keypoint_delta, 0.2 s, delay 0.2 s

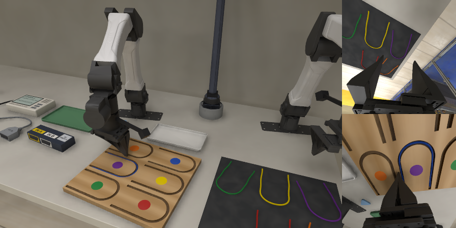R -140 491 620, 0 100 3, -43 3 -90, 0. L 394 379 486, -3 100 -6, 99 2 -12, 75. Camera 522, 0 49 87, 100 0 0

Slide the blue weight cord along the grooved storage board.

R500500498499500494499499494
